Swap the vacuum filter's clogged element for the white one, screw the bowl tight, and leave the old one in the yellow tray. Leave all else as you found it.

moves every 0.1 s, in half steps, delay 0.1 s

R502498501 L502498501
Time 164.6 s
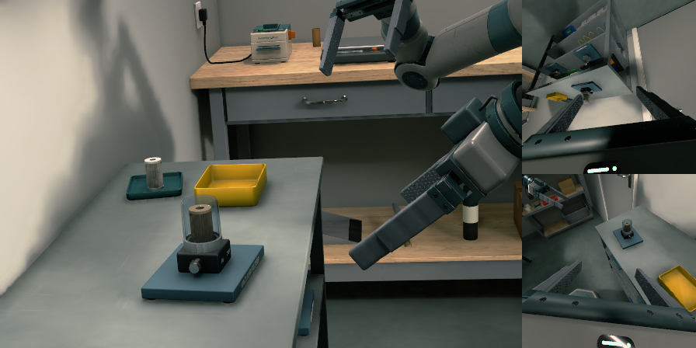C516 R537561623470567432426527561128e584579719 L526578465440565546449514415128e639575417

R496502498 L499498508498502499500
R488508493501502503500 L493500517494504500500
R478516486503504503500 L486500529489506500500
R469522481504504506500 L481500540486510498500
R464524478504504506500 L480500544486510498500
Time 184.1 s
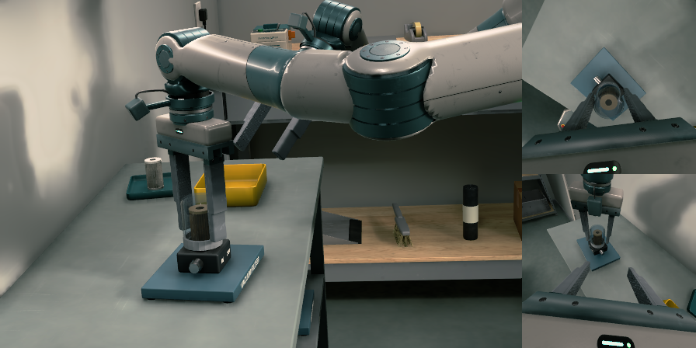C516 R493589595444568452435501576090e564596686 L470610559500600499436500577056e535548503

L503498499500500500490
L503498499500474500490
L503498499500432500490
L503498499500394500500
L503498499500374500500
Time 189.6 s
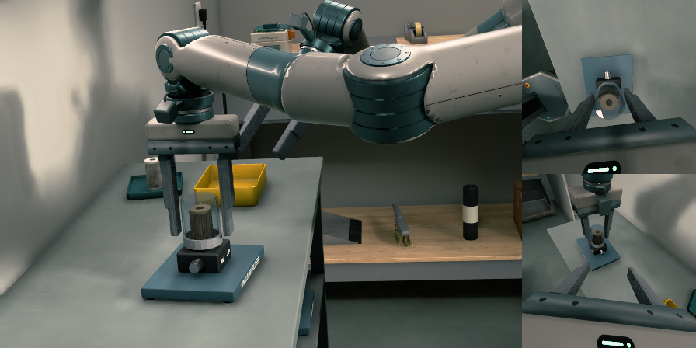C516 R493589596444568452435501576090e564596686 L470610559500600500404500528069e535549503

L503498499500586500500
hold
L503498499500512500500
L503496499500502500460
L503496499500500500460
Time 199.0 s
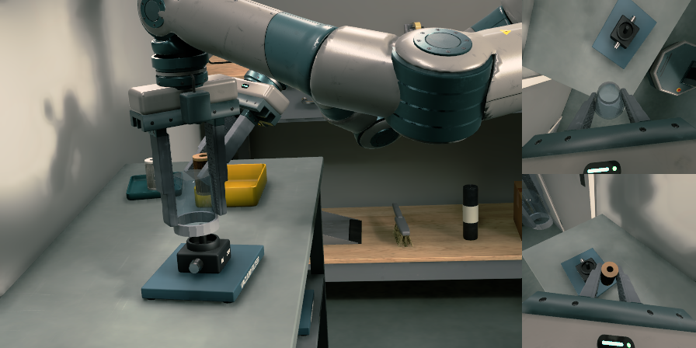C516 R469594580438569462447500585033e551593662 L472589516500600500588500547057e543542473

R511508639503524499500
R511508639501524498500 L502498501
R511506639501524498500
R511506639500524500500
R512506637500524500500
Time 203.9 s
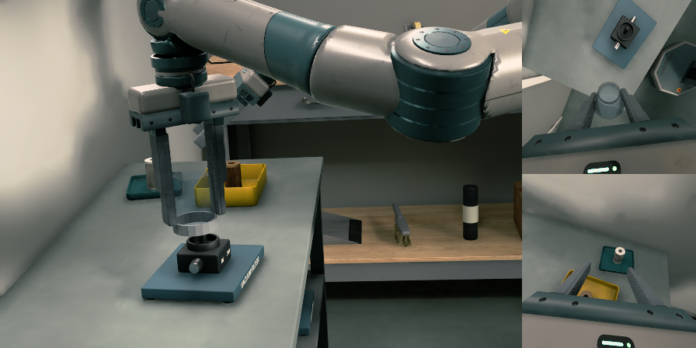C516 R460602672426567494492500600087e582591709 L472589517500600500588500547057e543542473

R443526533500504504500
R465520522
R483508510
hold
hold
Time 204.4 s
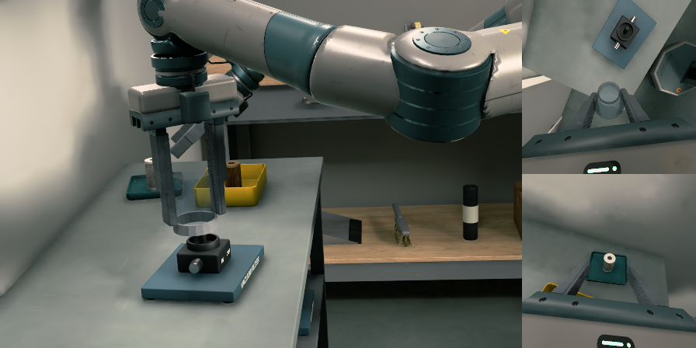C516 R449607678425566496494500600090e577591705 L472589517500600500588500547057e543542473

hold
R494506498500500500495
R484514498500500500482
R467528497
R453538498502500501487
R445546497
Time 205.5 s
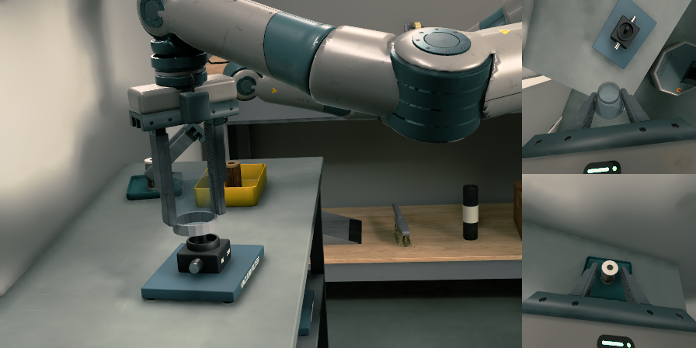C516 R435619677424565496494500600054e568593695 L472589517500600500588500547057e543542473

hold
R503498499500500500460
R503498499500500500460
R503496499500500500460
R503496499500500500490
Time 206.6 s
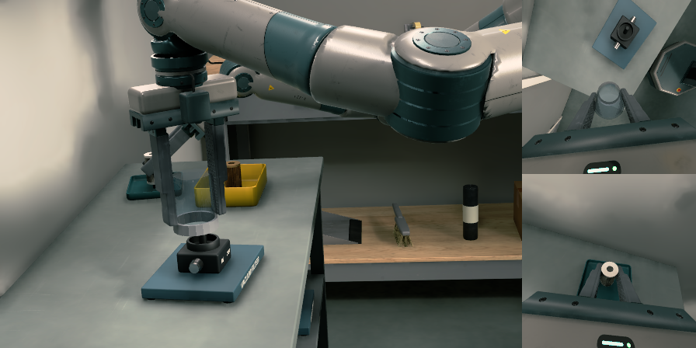C516 R434615677424565496494500600033e567591695 L472589517500600500588500547057e543542473

R516400446501492498500
R524424410499486497500
R530454387499482497500e479502472
R534478371501480498500
R536488368501480498500
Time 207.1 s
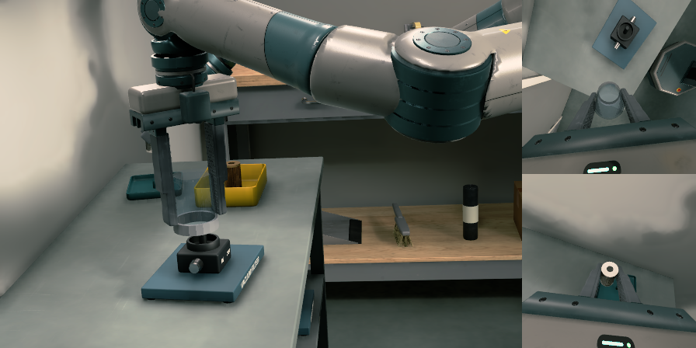C516 R438597664425566491487500599033e563585695 L472589517500600500588500547057e543542473

R537492366501478498500
R536492368499478497500
R536492368499478497500
R536490368499478497500
R538492367500478500500
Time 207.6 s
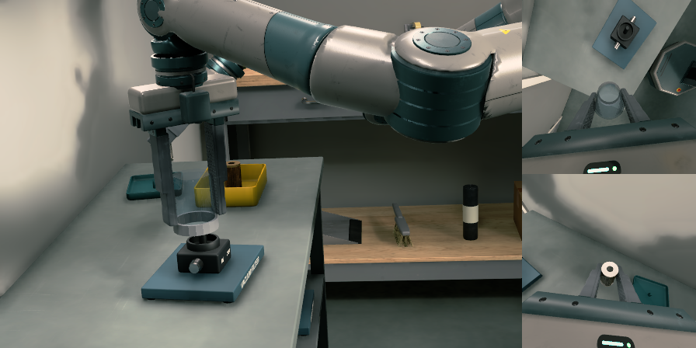C516 R445595635429567479472500596033e559589687 L472589517500600500588500547057e543542473

R538490368500480500500
R538490368500480500500
R536490368498478499500
R536490368497478501500
R538492368499478502500e479510431
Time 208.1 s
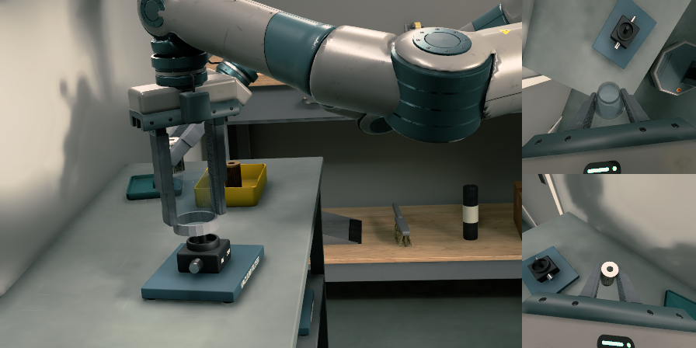C516 R453593605433567468457500590033e554590675 L472589517500600500588500547057e543542473

R538490368499480502500
R538490368499478502500
R537490370497480501500
R537492375497480503500
R534500388497482503500
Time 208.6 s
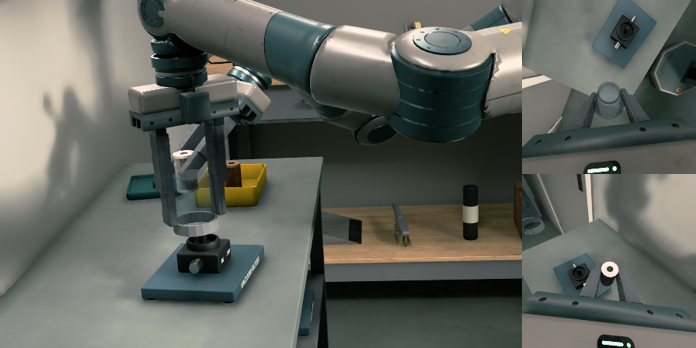C516 R461592575439566457443500582033e549591660 L472589516500600500588500547057e543541473

R528512408499486502500
R520522437
R514524462
R507518483
hold
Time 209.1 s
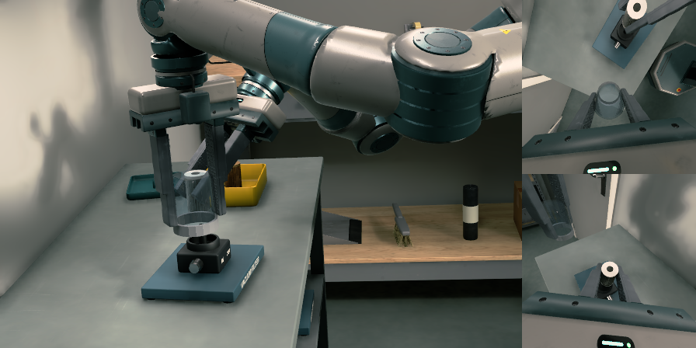C516 R467595556442566452436500576033e548593649 L472589516500600500588500547057e543541473

hold
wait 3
R503498503
R502498505
hold
R503496503
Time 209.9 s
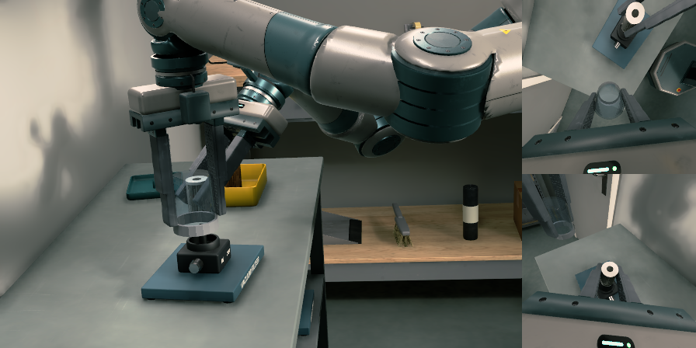C516 R467596556442565451436500576033e549594649 L472589516500600500588500547057e543541473

hold
hold
R502506501
R502518501
R504532502
R504538502
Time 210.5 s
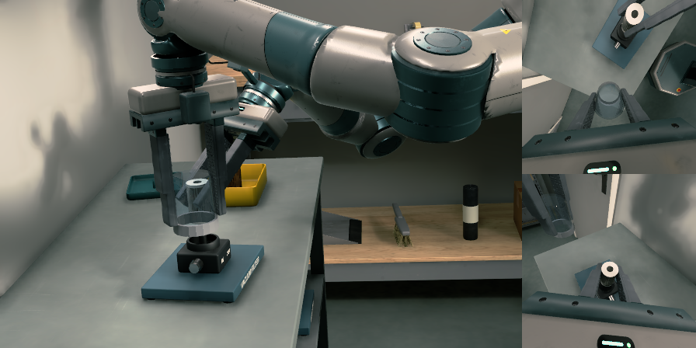C516 R467598556442566451436500576033e549595649 L472589516500600500588500547057e543541473

R504540502
R502536501
R502530501
R502522501500500500531
hold
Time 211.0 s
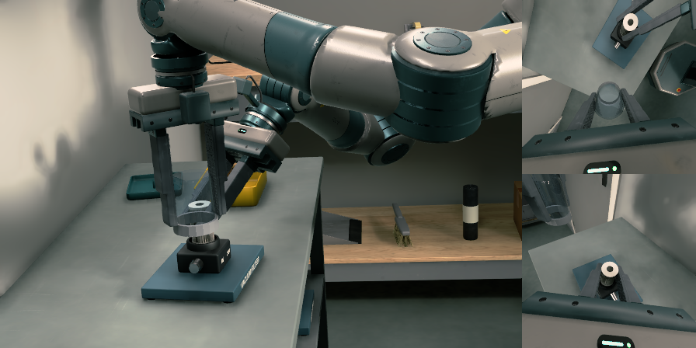C516 R467607556442566451436500576037e552599650 L472589516500600500588500547057e543541473

R502502501
hold
R503496503499500502503
R510486508
R519472517500500500510
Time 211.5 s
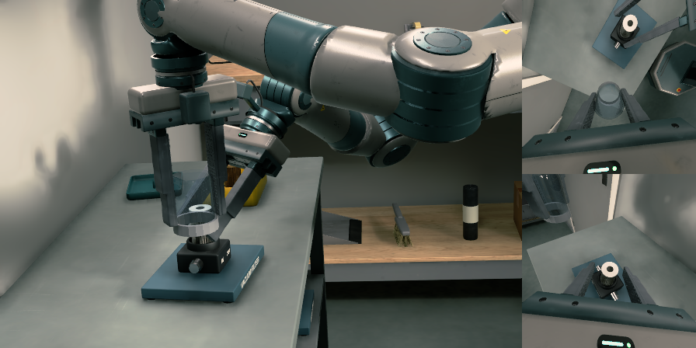C516 R467608556442565451436500576067e553600650 L472589516500600500588500547057e543541473

R536446528
R550424541
R557418554e497484542
R557428565500500500505 L503496503
R553450581 L502498512
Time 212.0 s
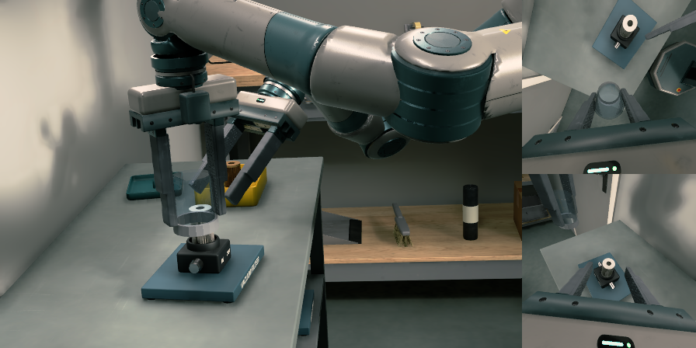C516 R476595564442565451436499577082e552597657 L472589516500600500588500547057e543541473

R548468592500498500504 L503500525
R546482602 L501502548
R546488604498500499503 L500504574
R542492596 L499506597
R535492582501500498500 L498506610
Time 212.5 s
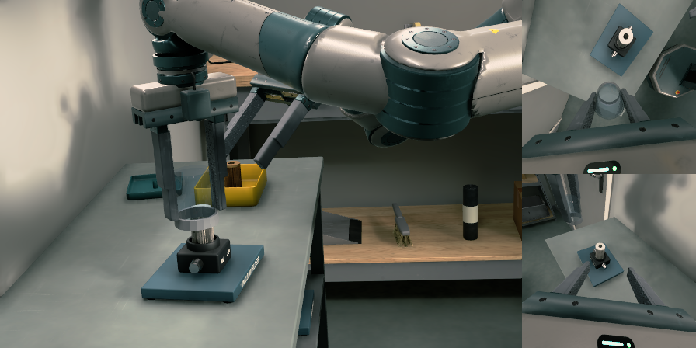C516 R486589585441565451436500577089e558597674 L472590526500600500588500547057e541542478

R525492558 L499508617
R519494538 L498508614
L499508606
R506498507 L498506592
L499504569
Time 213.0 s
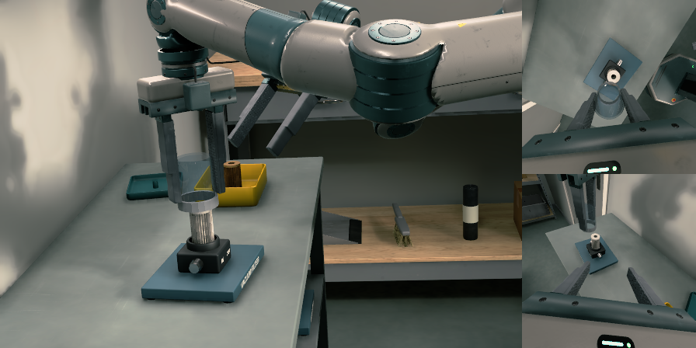C516 R490588596442565451435500576089e564596686 L471592551501600500588500547057e536542496

L501502544
L502500520
L503498508
hold
hold
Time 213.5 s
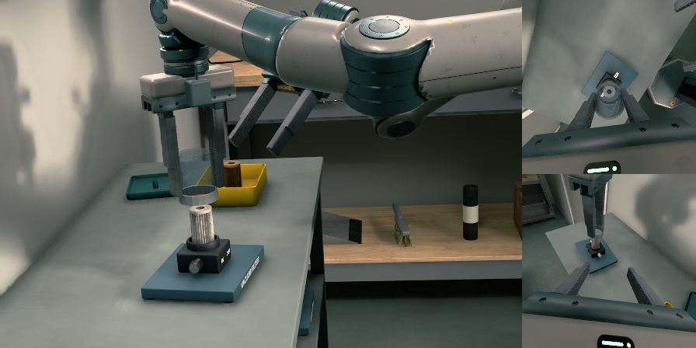C516 R490588596442565451435500576089e564595686 L470593559500600500588500547057e535541505

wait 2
L503498497
R502498496 L502498494
R502498494
hold
L503498497
hold
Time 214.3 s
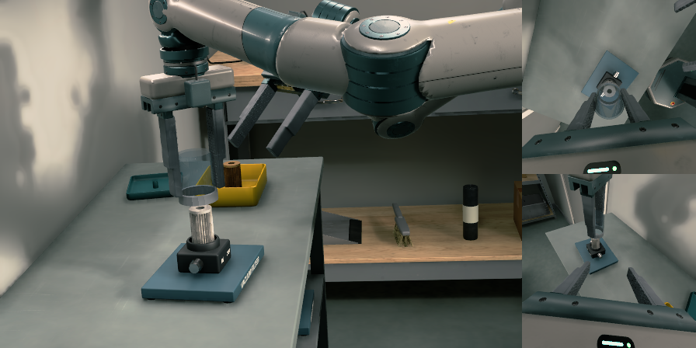C516 R490588595442565451435500576089e564596686 L470593559500600500588500547057e535541505

hold
L504512500
L504528500
L504554500
L503568497
L503566497
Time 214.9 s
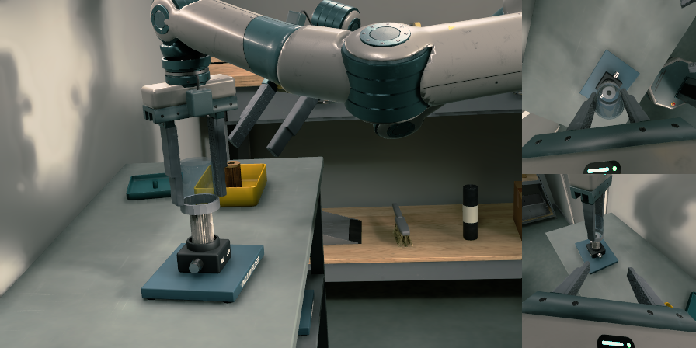C516 R490588595442565451435500576089e564596686 L470598559500600500588500547057e535544504

R503498499 L503550497
L503532499
L503524499501508503500
L503512499501546503500
L503506499500588500500
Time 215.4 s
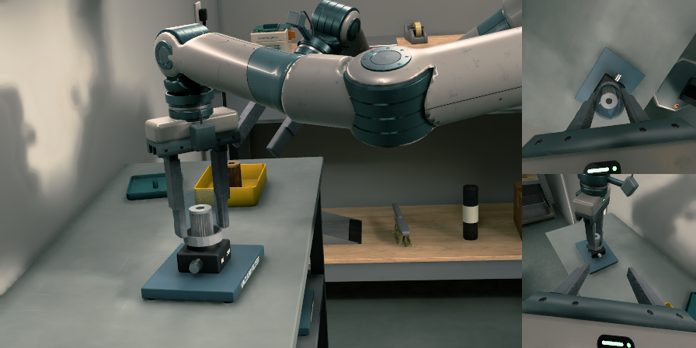C516 R491588595442565451435500576089e564596686 L470609558500600500589500546057e536551503

L503502499500618500500
L503502499500628500500
L503502499498632499500
L503502499498632499500
L503502499500632500500
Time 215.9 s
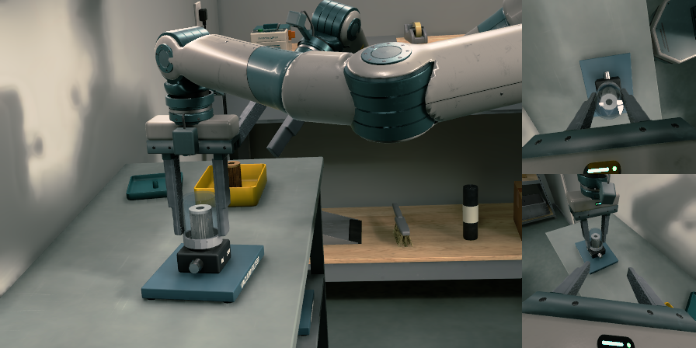C516 R491588595442565451435500576089e564596686 L470610559500600501594500466057e535549503

L503502499500632500500
L503502499500632500500
L503502499500632500500
L503502499499632502500
L504502500499632502500
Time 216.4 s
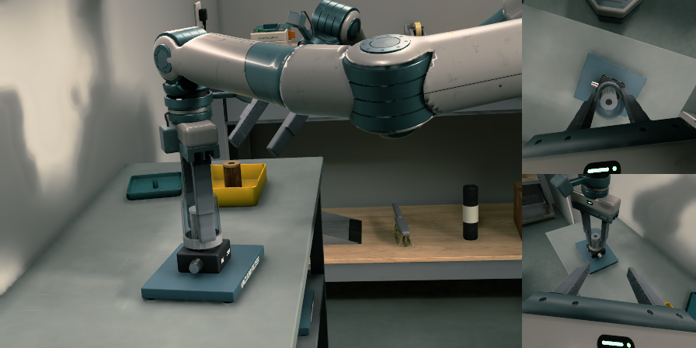C516 R491588595442565451435500576089e564596686 L470610559500600501520500402057e535546503

L504502500499632502500
L504502500500632500500
L504502500500632500500
L504502500500632500500
L504502500500632500500
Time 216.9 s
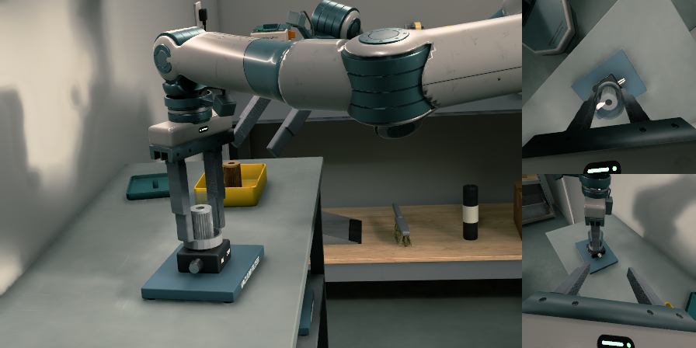C516 R491588595442565451435500576089e564596686 L470610559501600500427500432057e535544503

L504502500502632501500
L504502500502632501500
L504502500502632501500
L504502500502632501500
L504500500502632501500
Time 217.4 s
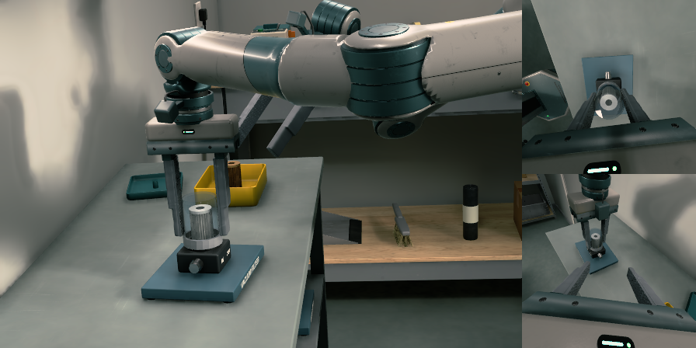C516 R491588595442565451435500576089e564596686 L470610559500600499404500526057e535543503

L504500500500632500500
L504500500500632500500
L504500500500632500500
L505500498501632498500
L505500498501632498500
